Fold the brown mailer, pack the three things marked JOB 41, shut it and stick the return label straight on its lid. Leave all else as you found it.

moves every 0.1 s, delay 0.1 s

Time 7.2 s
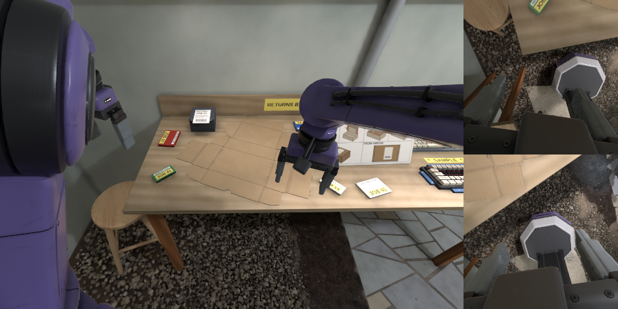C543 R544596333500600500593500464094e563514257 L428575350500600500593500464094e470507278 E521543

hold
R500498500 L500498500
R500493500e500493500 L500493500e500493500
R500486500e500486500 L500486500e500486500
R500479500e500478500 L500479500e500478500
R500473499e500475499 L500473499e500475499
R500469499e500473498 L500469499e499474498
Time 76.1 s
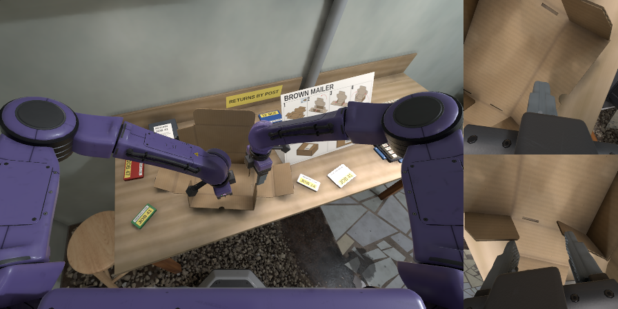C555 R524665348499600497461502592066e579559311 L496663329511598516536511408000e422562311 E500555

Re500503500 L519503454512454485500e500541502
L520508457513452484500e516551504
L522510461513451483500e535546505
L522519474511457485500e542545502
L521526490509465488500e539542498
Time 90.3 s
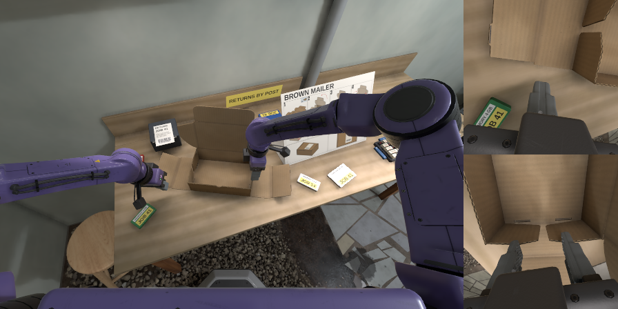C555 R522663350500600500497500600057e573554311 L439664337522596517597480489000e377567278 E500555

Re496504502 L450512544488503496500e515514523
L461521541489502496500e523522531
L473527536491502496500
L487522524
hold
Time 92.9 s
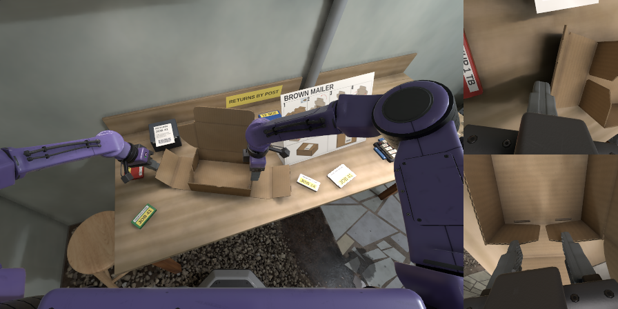C555 R522663350500600500498500600056e573554311 L430668358540590517591461491002e383569286 E500555

L529484500497501489500
L533488499498500489513
L537495499500499490500
L540500500501498491517e504509504
L542504501504497495500
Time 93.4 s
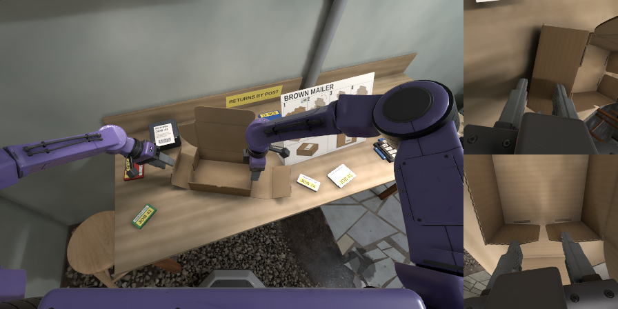C555 R522663350500600500498500600056e573554311 L443661357555582513583445492038e383570286 E500555

L543506502506496500508
L543506503508495506500
L541504503509495510500
L530503503509496512500e546452534
L521503502508497513500e564443535
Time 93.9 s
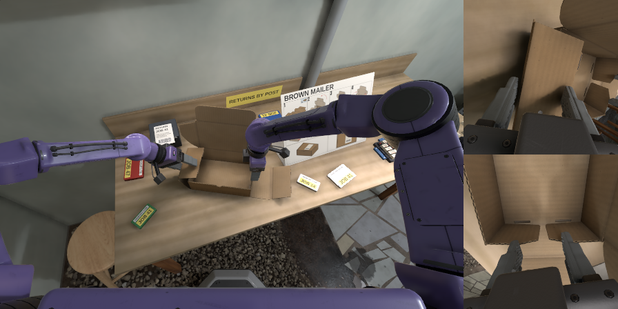C555 R522663350500600500498500600056e573554311 L463663358553581524585447492063e391566295 E500555

L514504501507497512500
L511503502507497513496
L506504504508497514500
L503505508511497516500e625476499
L502507509512497515500e604496491
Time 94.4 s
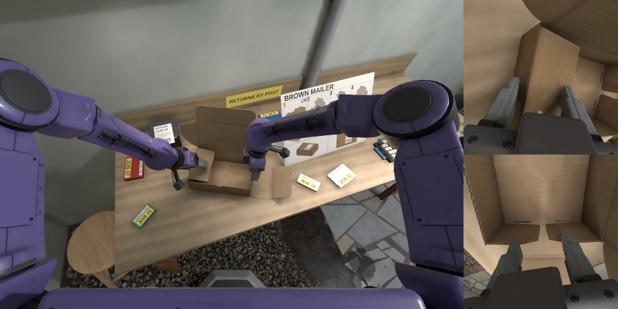C555 R522663350500600500498500600056e573554311 L469664358535586536593466491059e431541307 E500555

L501506507510498511500e557503493
Le509503500
Le478501505
Le470501506
Le470503505
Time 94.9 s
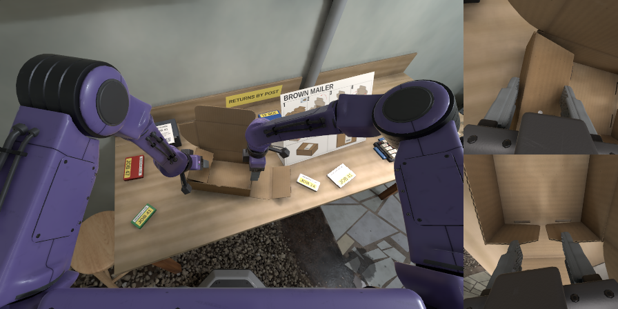C555 R522663350500600500498500600056e572554311 L469665360522585548598481490059e452539306 E500555

Le472503504
Le473504503
Le473505503
L500501501500500500497e474506502
L499505501501500505500e496505502
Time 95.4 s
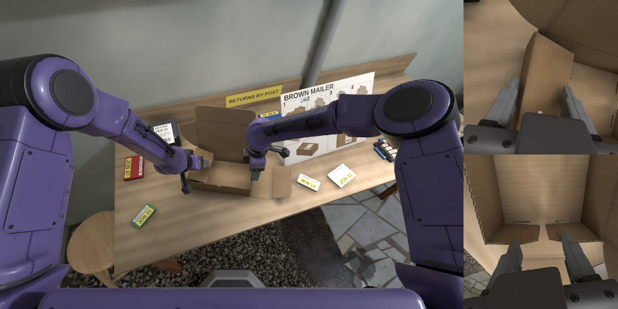C555 R522663350500600500498500600056e573554311 L470665360522585548598481490059e440541308 E500555

R501511498500500499506 L496510502504500512500e530503501
R501509499 L493514502505500516495e549504500
R502505501 L491515502504500514486e546507499
R502503502 L491516502502500509500e526511501
L491516502500500505476e510512503
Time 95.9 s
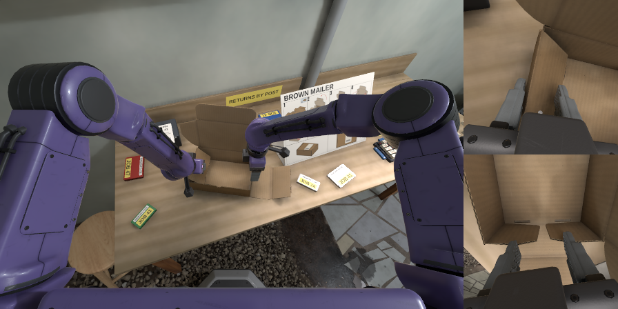C555 R522663350500600500498500600062e572554312 L467669360509585552599496490042e448543308 E500555

R500503502500501500500 L492512502e500509503
L493509501499500501490
L495509501500500501492
L497511501500500502500
L497514501
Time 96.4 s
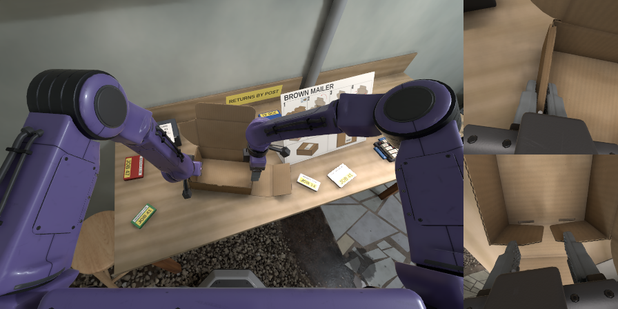C555 R522663350500600499498501600062e573554311 L465672360506585552599500489015e450546309 E500555

R499503502 L498516500
L498517500
L499518500500499501505
L499517501
L500517501500500501507
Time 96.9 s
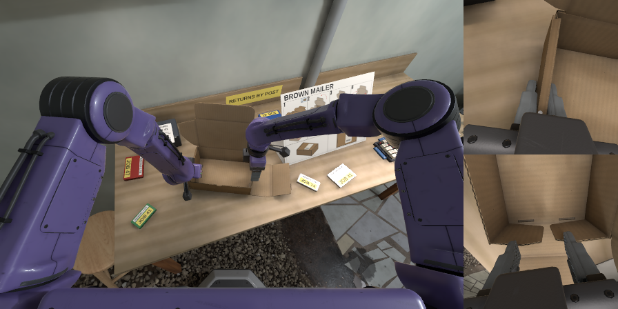C555 R522663350500600499498501600062e573554312 L464676360505585552599501489014e450549310 E500555

L500517501
L501516501
hold
hold
hold
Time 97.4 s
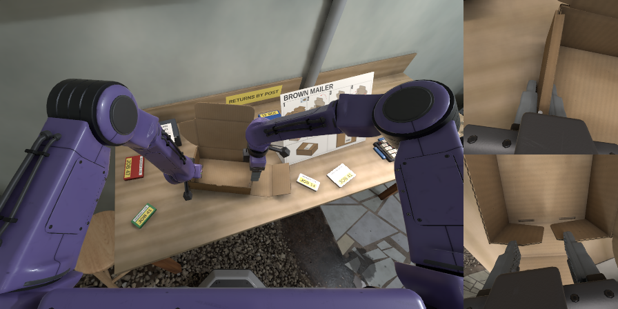C555 R522663351500600500498500600062e572554312 L464677361504587550600501490014e451550311 E500555

hold
hold
hold
hold
R502495503 L501508502
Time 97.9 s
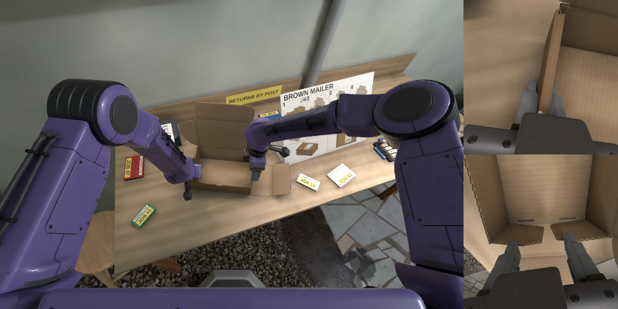C555 R522663351500600500498500600062e572554312 L463678361504587550600501490014e451550311 E500555

R508486502500502500460 L501504502
R525480502499509501460 L501503502
R541481499497519502460e537483487
R550489494496532504476e542487485
R550498490495542505500
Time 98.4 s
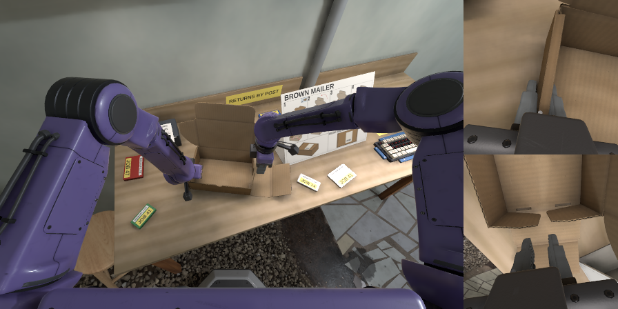C555 R530657350499600499508501600022e580549308 L464677360504586550599501490014e452549310 E500555

R546504488494547506500
R544506488494548506500
R542510489494548506500
R539514490494548506500e528502485 L500503502
R534522492493548506500
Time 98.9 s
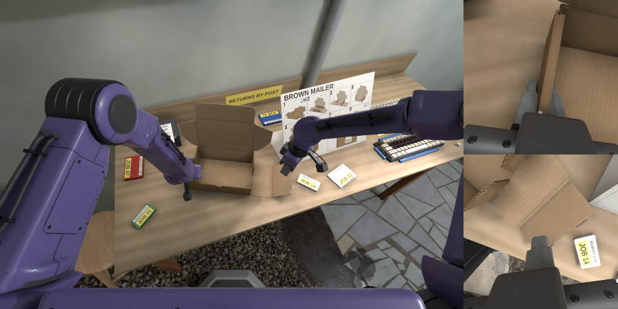C555 R552658344486599496575513565000e598545300 L464677360504586550599501490014e451550310 E500555

R529529495493548506500
R525537497494548506500
R521539499496545504500
R512532500502532499500e487507511
R501522501509517492500e459489520
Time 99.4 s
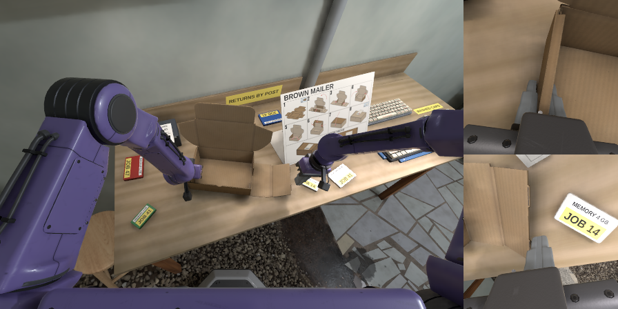C555 R564671342476597501597524503000e602550299 L464677360504586550599501490014e451549310 E500555

R494514501513505486500
R492511500514502484500
R494510500514502485500 L500504502
R493505503511502493500
R491501505507501503500
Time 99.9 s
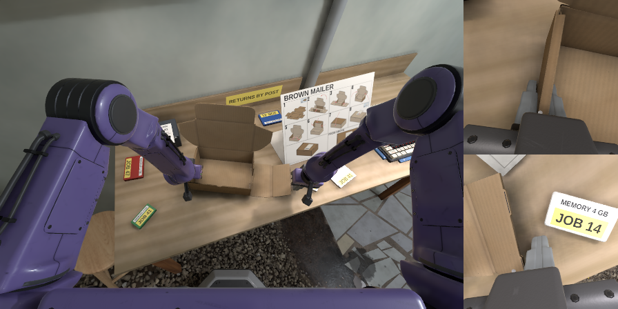C555 R563679342494598520599508489000e569544309 L464678360504586550599501490014e452550310 E500555

R491494506503500512500
R493487506500499517500
R490479508500499518500
R485475510500499518500
R480475509499499517500
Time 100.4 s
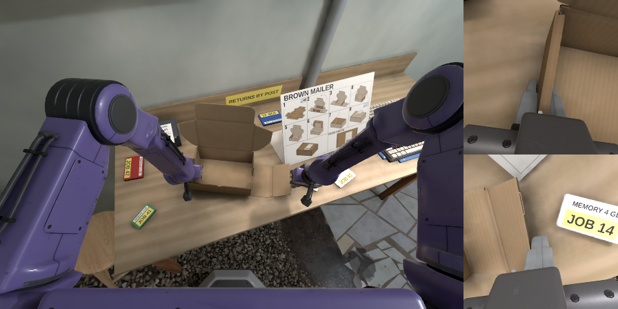C555 R560675344480595526597523489000e581543306 L464678360504586550599501490014e451550310 E500555

R479477508499499516512
R479479507499499514500
R478481506499499513519
R473483506500499512500
R469486506500499511514
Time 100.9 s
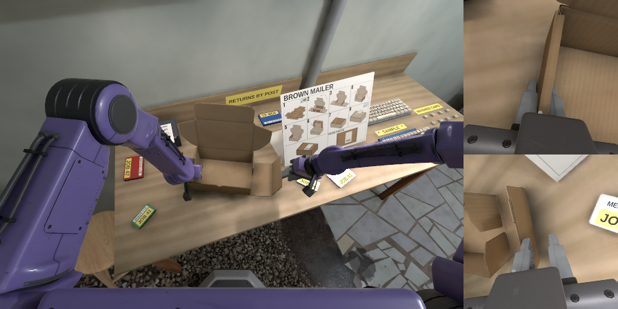C555 R550665347458588524589545490024e609552294 L463678360504586550600501490014e451550310 E500555

R464492506502500510500
R461498507502501509517
R459503508504503506500
R458505510505504501508
R458505510506504495500
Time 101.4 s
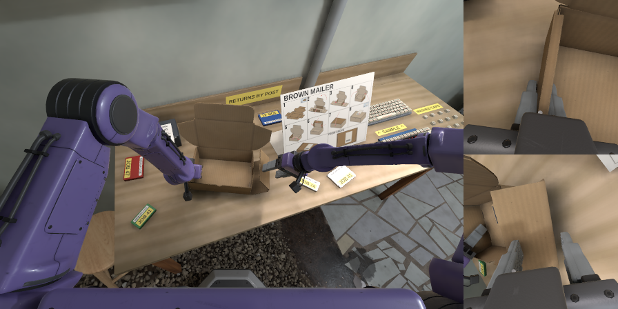C555 R535661349446580526581558491055e608557296 L463677360504586550600501490014e451550310 E500555

R459504510507505490500e395457532
R465503510508505484500e376456517
R473503510509506478500e366464499
R483502509508505479500e392478488
R491502507505503487497e444492491
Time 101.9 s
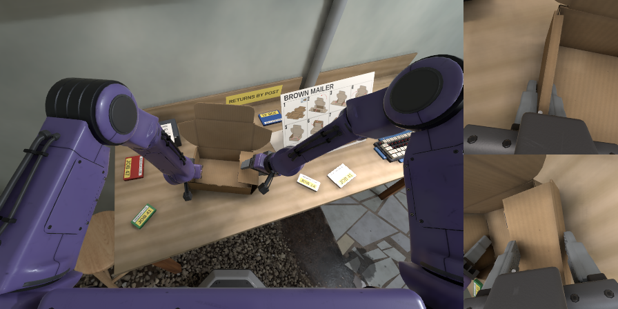C555 R518663353462584539589544491063e563540307 L464677360504586550600501490014e452550310 E500555

Re492500499
Re516503505
R502501501500500500500e522504505
Re523505505
Re523506505
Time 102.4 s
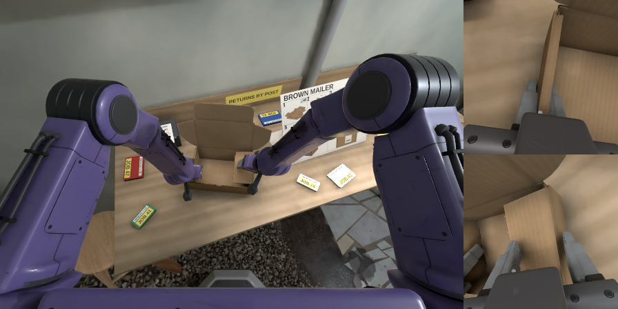C555 R516663355473586543593534490060e553539306 L463677360504586551600501490014e451550310 E500555

Re524508505
Re525509505
R499501502500500499500e523510504
R499505504504501491500e491505502
R498510506508502483496
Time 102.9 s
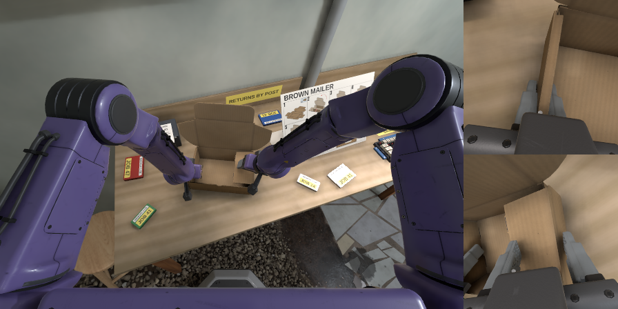C555 R516663355473586544593534490060e564542308 L464677360504586550599501490014e451550310 E500555

R499513504509502477500
R503514502507502476494e434505489
R507514501503501481500e459509493
R510516500501500487490e485515501
R510516500500500493500e500516506
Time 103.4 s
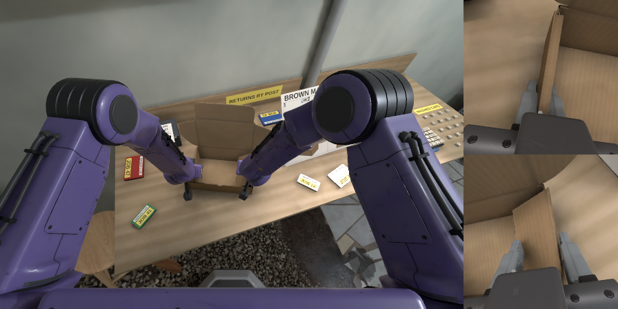C555 R518668356500585553599506489051e542544306 L464677360504586550599501490014e452550310 E500555

R509515499500500497490e508513507
R507510500499500499477e512510507
R508507500499500499480e511506505
R504509500e507507504
R502510501500500498500e503511504
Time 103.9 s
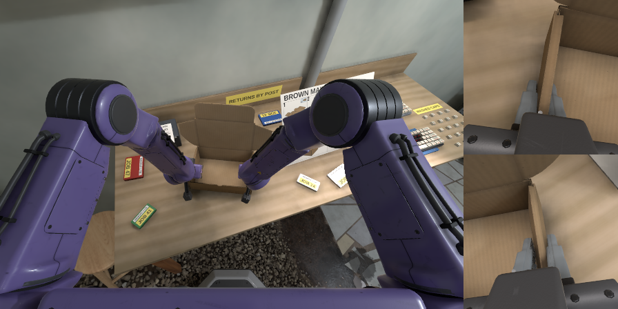C555 R521672356505585552599500490017e545549308 L464677360504586551599501490014e451550310 E500555

R501514501e503515505
R501516501499500498500e504516505
R501518500499500499495e503517505 L500506502
R501517501 L500508502
R500518501 L500511502
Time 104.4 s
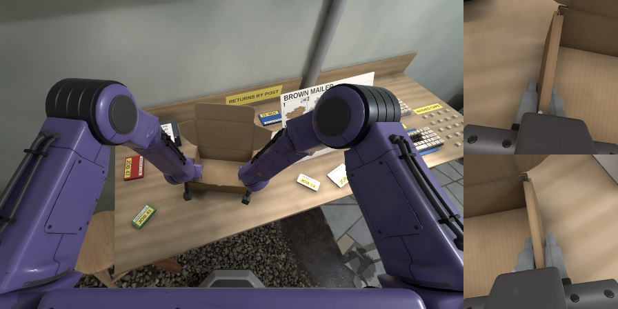C555 R521676356507585553599499489015e547553310 L464677360504586551599501490014e451550310 E500555

R500518501 L500515502
R500517502 L500516502
R500516502501499499508
hold
R500513503 L500513502
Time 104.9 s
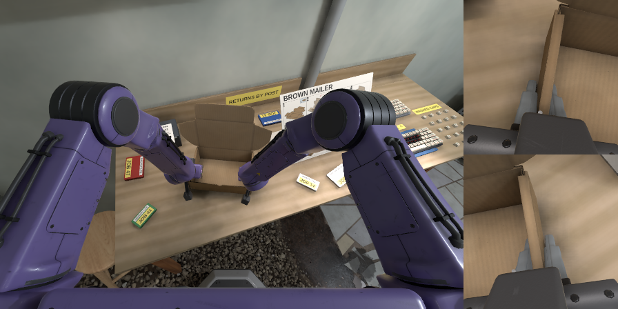C555 R521678357507586550599499488014e547555312 L464678361504586550599501490014e451551312 E500555

R500507503 L500507502
R500499503503499498516 L500500502503500500516
R500493504 L500493503
R499487504504499499500 L500488503
R499488503 L501489502
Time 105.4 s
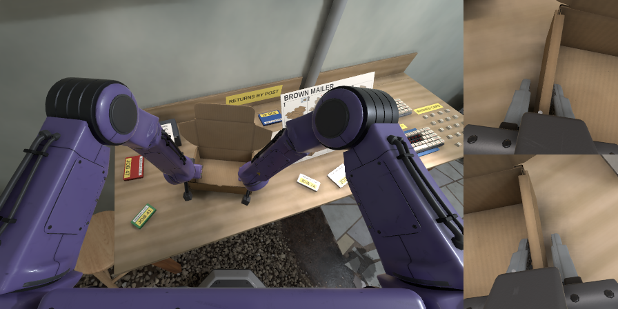C555 R522677355507587549599498489030e547553310 L464677359504587550600501490030e452549309 E500555

L501493500
hold
hold
hold
hold
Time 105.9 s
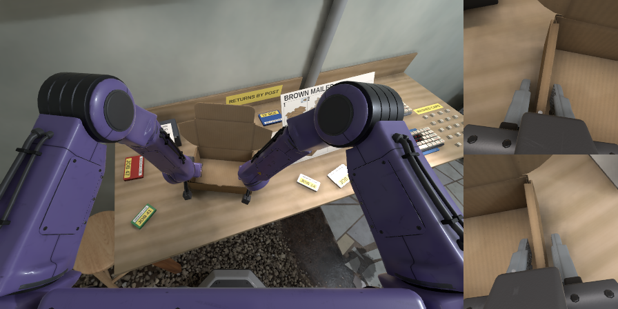C555 R522674355507585552599498489030e547551309 L464674360504585552599501490030e452547309 E500555

hold
R500500499
R500499498
hold
hold
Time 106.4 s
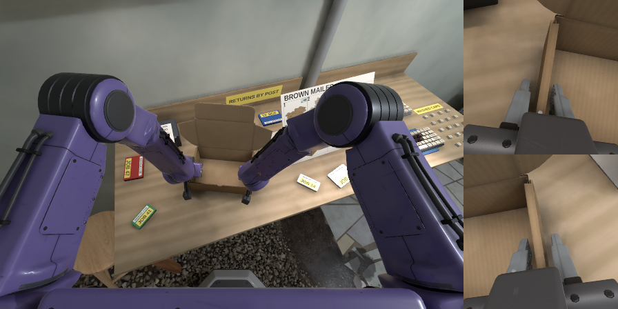C555 R522674355507585552599498490030e547551309 L464674360504585552599501490030e452547309 E500555

hold
R500504500500500500479 L500502500500501501480
R500506500 L499505501501501501500
R500508500 L499506501
R500510500 L500508501500500500495
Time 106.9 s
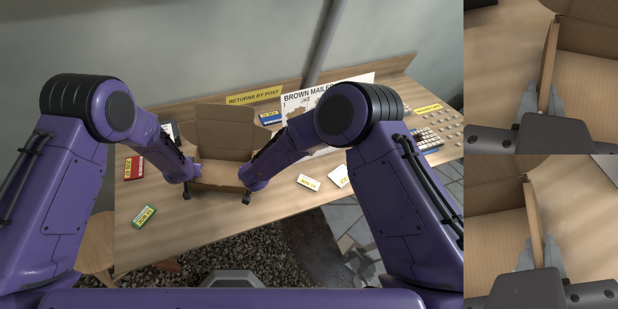C555 R522674355507585552599498490013e547551309 L464675360504585553599502489014e452548309 E500555

R500512500 L500511501500500500500
R500515500 L500514501500500500497
R500515500499500500508 L500515501500500501496
R500514500499500499500 L500514501499500501507
L500512502
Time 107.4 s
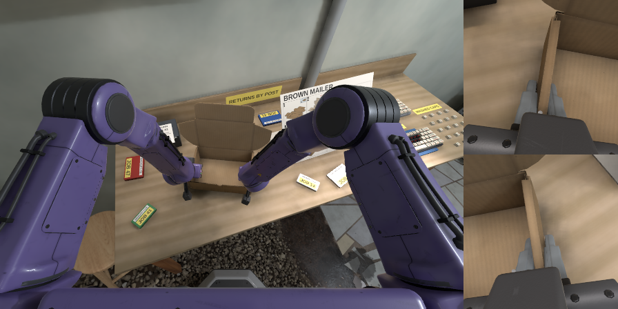C555 R521676356506585553599499489014e547553311 L464676361505584553599501489014e451550311 E500555

L500515503
L500518504
L500520505
hold
L500518506
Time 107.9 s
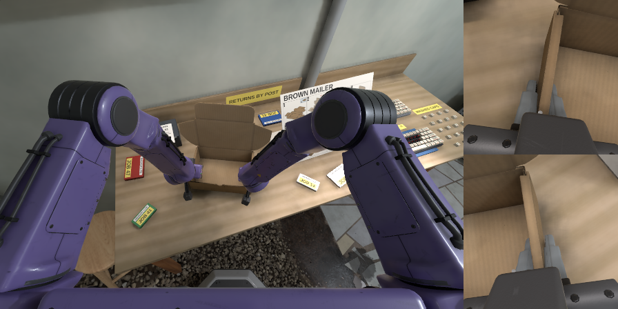C555 R521677356507585552599499489014e547554312 L464678362504586551599501490014e451551312 E500555

hold
L500516506
R499503504499500500500 L499503504499500500500
hold
hold
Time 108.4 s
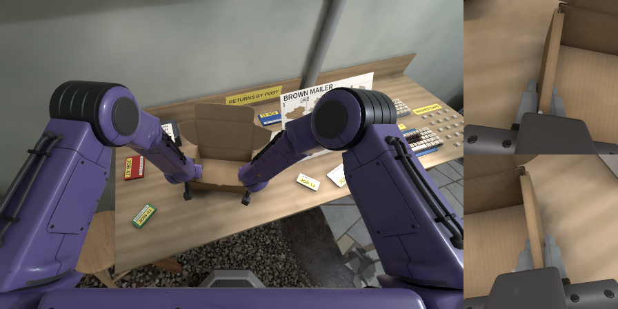C555 R521677356506585552599499489014e547553311 L464678361504587549599501490014e451550311 E500555

hold
hold
R500508502502500499500
R500514502502499499500
R500518503502499499500
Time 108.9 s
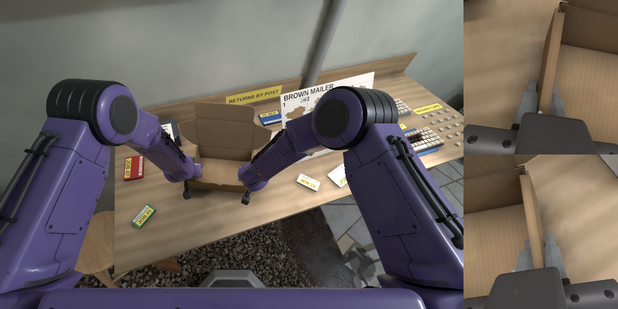C555 R521677356507586551599499489014e547554310 L464678361504587548599501489014e451550310 E500555

R501520504
R501520504 L500504503502500500500
L500504503
R501517504
R501515504
